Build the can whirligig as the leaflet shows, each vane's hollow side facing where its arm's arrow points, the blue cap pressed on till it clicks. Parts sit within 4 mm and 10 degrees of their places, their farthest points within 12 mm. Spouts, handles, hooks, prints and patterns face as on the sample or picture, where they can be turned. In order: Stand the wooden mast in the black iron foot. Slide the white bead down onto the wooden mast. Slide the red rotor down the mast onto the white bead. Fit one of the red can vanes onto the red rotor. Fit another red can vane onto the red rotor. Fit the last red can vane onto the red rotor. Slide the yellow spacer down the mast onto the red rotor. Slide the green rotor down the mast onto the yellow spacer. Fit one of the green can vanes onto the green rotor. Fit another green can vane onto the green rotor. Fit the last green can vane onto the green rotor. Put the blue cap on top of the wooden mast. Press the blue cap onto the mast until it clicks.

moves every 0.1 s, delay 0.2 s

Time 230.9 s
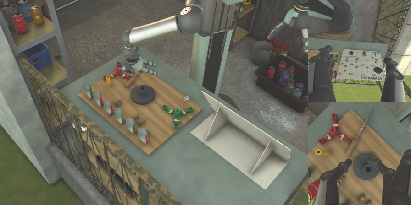C548 R477768547504592538600495502037t500471645i523603629m500526647r477603629e536661502 L640693510501600500570500428126t500576645i523426647m500426647r477426647e688603565

R494506516485511500500
R494507515485511500500
R494508514485511501500
R495509514485511502500
R496510514485511502500
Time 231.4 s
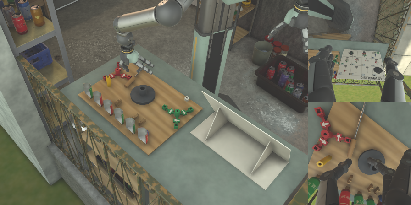C548 R473772554510599510598492483037t500471645i523603629m500526647r477603629e516658509 L640693510501600500570500428126t500576645i523426647m500426647r477426647e689603565

R497510513485511502500
R496511513485511503500
R497512511485511504500
R497512510486511505500
R497513509486511506500e463496549
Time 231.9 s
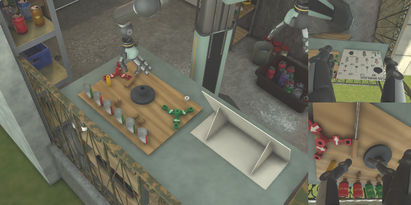C548 R471779560504598480593489465037t500471645i523603629m500526647r477603629e495659525 L640693510501600500570500428126t500576645i523426647m500426647r477426647e689603564

R498514507487511506500e465496554
R500515506487510505500e471503554
R501513504490508504500
R501512502494505503500
R502509501
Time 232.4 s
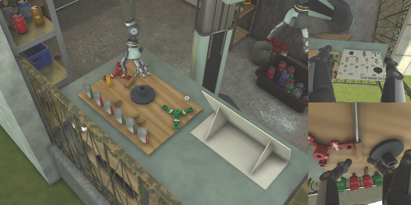C548 R469786563490591459586488451037t500471645i523603629m500526647r477603629e477659551 L640693510501600500570500428126t500576645i523426647m500426647r477426647e689603564

hold
R500500501500500500500
hold
hold
hold
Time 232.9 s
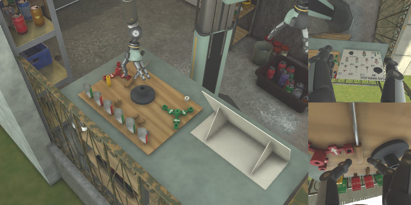C548 R469790563485588455584488448037t500471645i523603629m500526647r477603629e474661560 L640693509501600501570500428126t500576645i523426647m500426647r477426647e688603564

hold
hold
hold
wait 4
R499504498t500501500m500498500
R498509494t500505499i500499501m500493498r500499501
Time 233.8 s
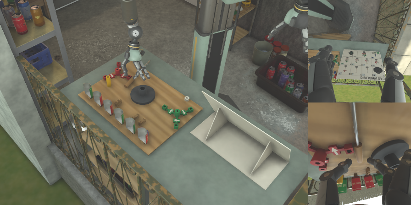C548 R469790563486588455584487448037t500471645i523603629m500526647r477603629e474661561 L640693510501600500570500428126t500576645i523426647m500426647r477426647e688603564

R498512493t500502500i500500499m500498500r500500499e501504501
R498513494e501507501
R499512496
R500509500i500502498r500502498
R501505502i500502498m500501500
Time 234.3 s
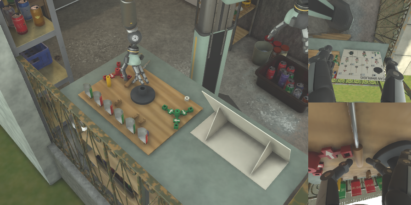C548 R468795560486588455584487448032t500474645i523600631m500523647r477600631e473664562 L640693510501600501570500428126t500576645i523426647m500426647r477426647e688603564

Rr500502498
hold
Ri500502498
Rt500501501i500505496m500498500r500505496
Rt500504501m500494500
